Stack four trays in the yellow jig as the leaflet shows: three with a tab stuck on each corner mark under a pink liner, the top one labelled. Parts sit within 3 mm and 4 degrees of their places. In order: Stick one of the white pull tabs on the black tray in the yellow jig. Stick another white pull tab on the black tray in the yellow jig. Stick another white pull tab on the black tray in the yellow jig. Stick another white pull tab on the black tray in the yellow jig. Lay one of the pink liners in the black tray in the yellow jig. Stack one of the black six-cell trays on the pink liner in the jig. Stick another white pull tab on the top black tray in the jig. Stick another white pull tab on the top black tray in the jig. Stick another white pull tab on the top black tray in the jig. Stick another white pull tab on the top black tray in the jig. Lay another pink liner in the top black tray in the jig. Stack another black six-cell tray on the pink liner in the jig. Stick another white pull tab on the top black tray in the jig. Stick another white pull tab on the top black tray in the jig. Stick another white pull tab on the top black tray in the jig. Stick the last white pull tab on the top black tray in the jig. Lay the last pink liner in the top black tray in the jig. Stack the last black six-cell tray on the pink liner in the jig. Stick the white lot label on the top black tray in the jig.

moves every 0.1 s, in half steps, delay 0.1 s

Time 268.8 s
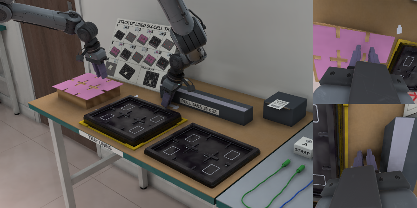C525 R498684633468593519551500586014e520588551 L430663671515598515571500429024e345574641

hold
hold
hold
R500494500495500491503
R502490500490500483509
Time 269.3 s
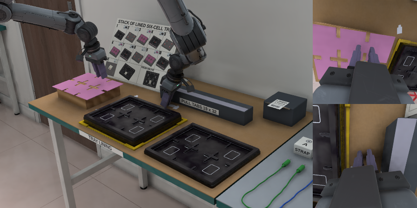C525 R498684633469593518551500586014e519588551 L430662671515598515571500429024e345574641

R510492501487498474500
R520498502483498470500
R521502506483498470500
R515504508485498474500
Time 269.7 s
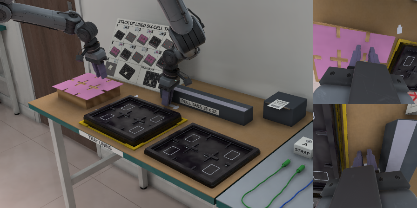C525 R501683633487599507551500586023e518587557 L430663671515598515571500429024e345574641

R508504505490500483500
R504502502495500489500
hold
hold
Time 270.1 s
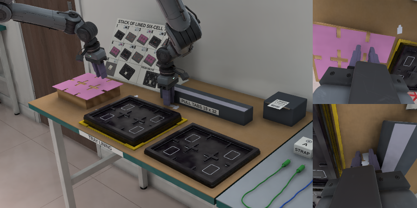C525 R503683634499600501550500587023e517586561 L430662671515598515571500429024e345574641

R500506500
R500510500
R500510500
R500506500
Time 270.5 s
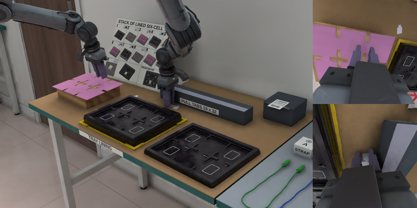C525 R503685634499600501550500587023e516586562 L430662671515598515571500429024e345574641

R500504500
hold
R498502502500500500497
R500502502500500500496
hold
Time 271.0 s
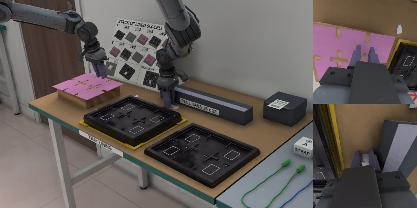C525 R503685634499600500550500587023e516586562 L430663671515598515571500429024e345574641

hold
R498502500
R498502500500500500497
hold
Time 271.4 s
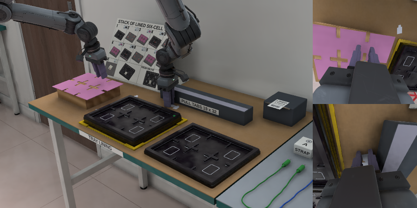C525 R503685634499600500550500587019e516586562 L430662671515598515571500429024e345574641

R498502500500500502496
R500502498500500502509
hold
hold
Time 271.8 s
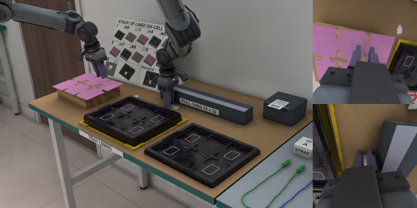C525 R503685634499600500550500587015e516586562 L430662671515598515571500429024e345574641

hold
hold
R498502498500500500497
hold
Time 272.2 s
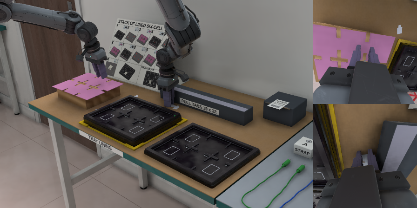C525 R503685634499600501550500587018e516586562 L430662671515598515571500429024e345574641

R500500498
R498502498500502500496
R496504496500506500500
R496504496500508500500
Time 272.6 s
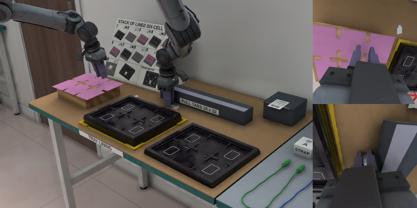C525 R503685634499600501552500586014e516586562 L430662671515598515571500429024e345574641

R496504496500510500500
R495504493500514500500
R495504493500518502500
R493504493498518502503
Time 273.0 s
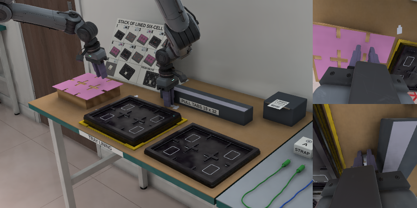C525 R502685634499600501560499580014e515587560 L430662671515598515571500429024e345574641

R491504493498518500500
R489504495500518500500
R488504497500516502500
R486502498
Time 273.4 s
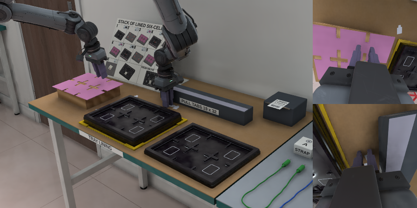C525 R501685633500600501570500571017e513588559 L430662671515598515571500429024e345574641

R484502500500502502497
hold
hold
R496502500
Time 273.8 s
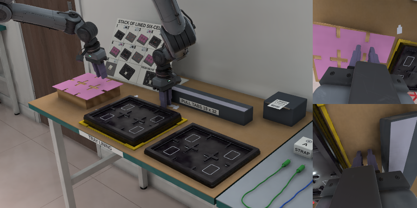C525 R499685633499600501571500571014e512589559 L430662671515598515571500429024e345574641

hold
hold
hold
R498494500500494500500
R498488500500488500509
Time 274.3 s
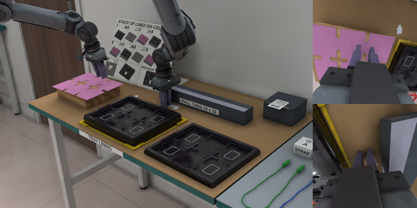C525 R499685633499600501570500571014e512589559 L430662671515598515571500429024e345574641

R506488501504486504500
R510492499505484507500
R512496499505484507500
R510498501505484509500
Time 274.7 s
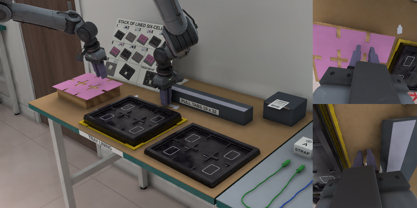C525 R500683633496600503562500579021e515588557 L430662671515598515571500429024e345574641

R508498505503480506500
R507498507502480502500
R503500506500488500500
hold
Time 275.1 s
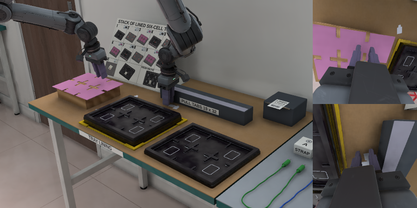C525 R502683634492600504550500586023e518587559 L430662671515598515571500429024e345574641

R500500500
hold
hold
R500506500
R500510500
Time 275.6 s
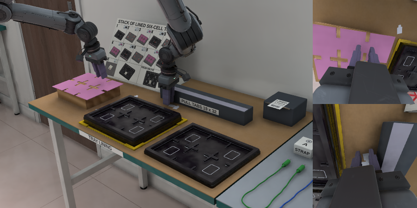C525 R502683634492600504550500587023e517587559 L430662671515598515571500429024e345574641

R500512500
R500510500
hold
hold
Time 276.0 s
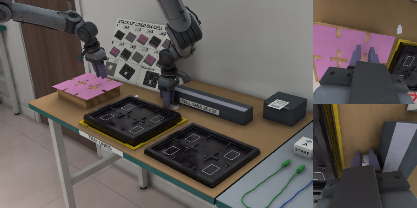C525 R502685634492600504550500587023e517586560 L430662671515598515571500429024e345574641

R498502500500500500497
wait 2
R498502500500500500496
hold
R498502498
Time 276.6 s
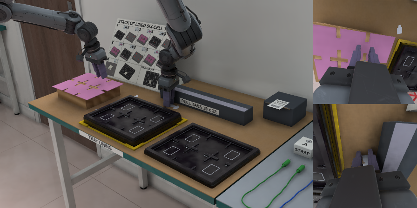C525 R502685634493600504550500587019e517586560 L430662671515598515571500429024e345574641

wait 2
R498502498500500500497
R498504498500500500496
R498504496500502502508
R500504498500506502500
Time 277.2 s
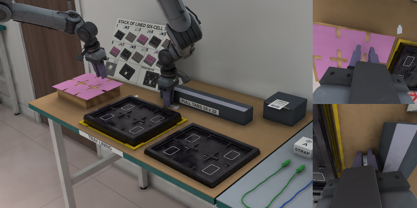C525 R502685634493600505550500586016e517587559 L430662671515598515571500429024e345574641

R500504498500508500500
R500504498500512500500
R502504500500516500500
R502504500500518500500
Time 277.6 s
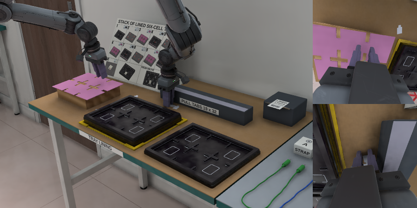C525 R502685634493600505558500582017e516587558 L430662671515598515571500429024e345574641

R502504500500518500500
R502504498498516500500
R500504498500512500500
R500504498
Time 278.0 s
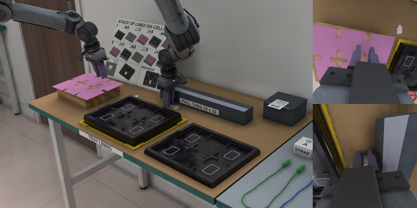C525 R502685635494600506566500575017e515588557 L430662671515598515571500429024e345574641

hold
hold
R500496498
R500490498498498500497
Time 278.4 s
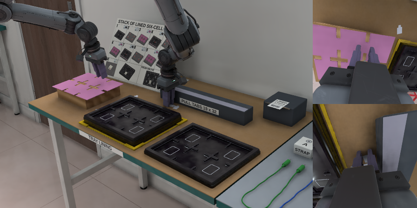C525 R502685634494600506567500575017e515588557 L430662671515598515571500429024e345574641

R502490500496490498496
R500492504496480496500
R498496502495474493500
R498498500495474491497
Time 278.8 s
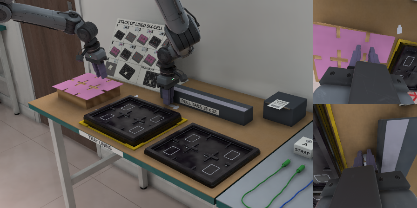C525 R502683634496600502556500583013e516587560 L430662671515598515571500429024e345574641

R502498504
R505500509500496498497
R507504511
R507504513500500500497
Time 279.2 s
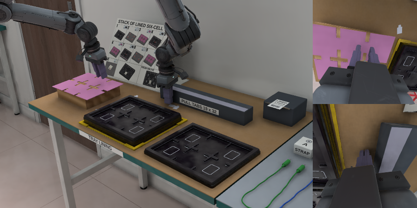C525 R503683636499600501550500586002e516586563 L430662671515598515571500429024e345574641

R505502511
hold
hold
hold
R500506498
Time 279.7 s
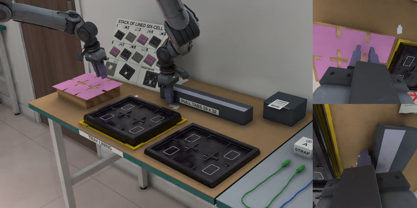C525 R503683637499600501551500586000e516585564 L430662671515598515571500429024e345574641

R500510500
R500508500
R498504500
R498504498
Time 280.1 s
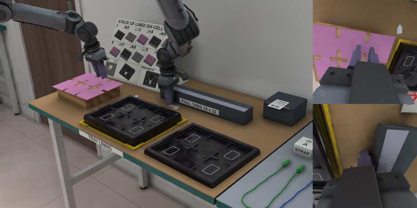C525 R503685637499600501551500586000e515585565 L430662671515598515571500429024e345574641

hold
R496502496498500502500
hold
hold
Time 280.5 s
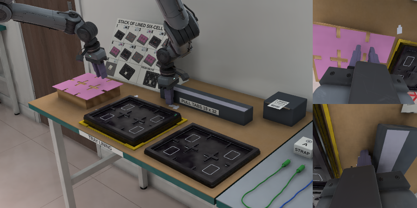C525 R503685637498600500550500586000e515585565 L430662671515598515571500429024e345574641

hold
R496504496
R497506494
hold
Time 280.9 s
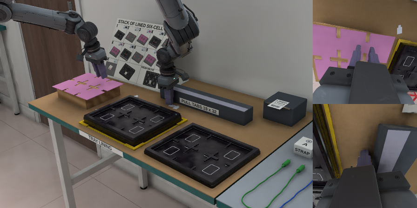C525 R503685637499600501550500586000e515585565 L430662671515598515571500429024e345574641

R495508491
R493508489
R493508487
R491508487
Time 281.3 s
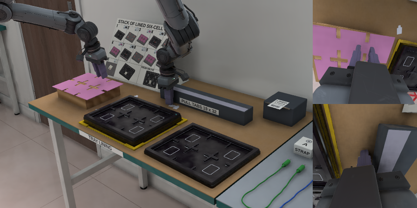C525 R503685637499600501551500586000e515586564 L431662671515598515571500429024e345574641

R491508487
R494510485
R494510485
R494508485
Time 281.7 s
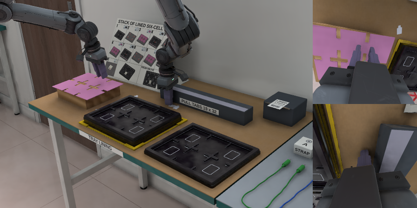C525 R502685636499600501551499586000e515586563 L430662671515598515571500429024e345574641

R492508483
hold
hold
hold
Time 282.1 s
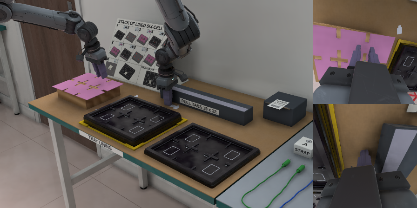C525 R502685635499600501550500586000e515586562 L430662671515598515571500429024e345574641

R499502494
R500494496
R500486496
R498478496
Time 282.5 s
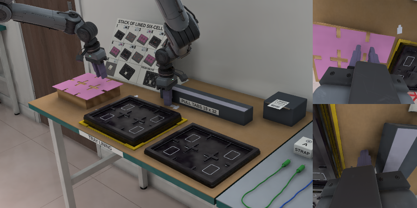C525 R501684634498600500550501586000e516586562 L430663671515598515571500429024e345574641

R498460496500504500500
R500442498500508500500
R504426500502514502500
R504420498502518502500
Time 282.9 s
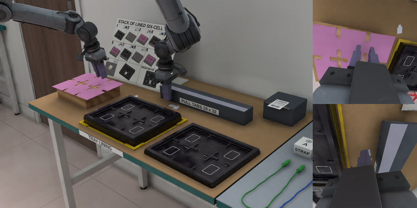C525 R501674634498600501554500584000e515588557 L430662671515598515571500429024e345574641

R504438496502522502500
R504462498500526502500
R508478497500530504500
R508488499504534504500
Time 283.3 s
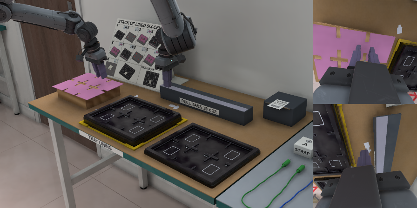C525 R502662633496600503569500573000e511590555 L430662671515598515571500429024e345574641

R508494497504536502500
R507496495502536502500
R506496497504536502500
R506498497504536502500
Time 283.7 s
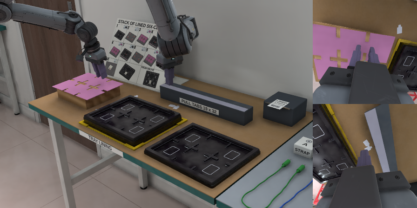C525 R504660632495600507586501552000e508592550 L430662671515598515571500429024e345574641

R509500495504538502500
R508500499506538501500
R508500497506536501500
R507498495504536500500
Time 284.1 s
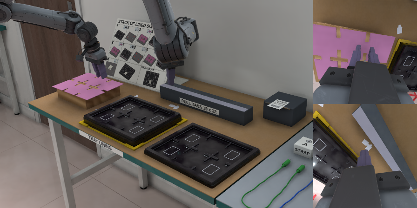C525 R506660632497599511597500525000e506594544 L430662671515598515571500429024e345574641

R506498497504536500500
R506500497506536501500
R508500497506536501500
R508502497504536498510
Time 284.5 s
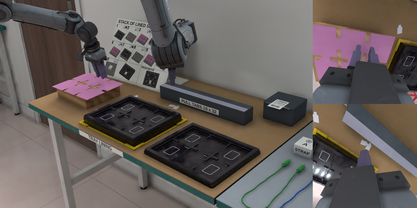C525 R508660631500599515600500497000e504594539 L430662671515598515571500429024e345574641

R506502499504536498509
R506504497504536498516
R509508495506536499500
R509510495506534499525
